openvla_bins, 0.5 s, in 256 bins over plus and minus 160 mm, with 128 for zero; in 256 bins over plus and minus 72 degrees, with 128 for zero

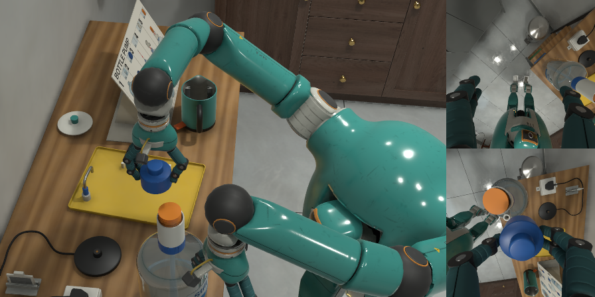R -140 53 1258, -5 70 71, -98 -18 11, 56, tips 0 -37 145, 12 37 146, -12 37 146. L -1 251 1042, -4 70 72, -62 -58 53, 126, tips 0 75 145, 12 -74 147, -12 -74 147. Base. Camera 1364, 4 -70 -72

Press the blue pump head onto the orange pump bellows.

153 155 85 128 128 128 84 128 128 128 128 128 128 128 128 128 128 128 128 128 128 128 255 128 128 128 128 128 128 128 128 128 128 128 128
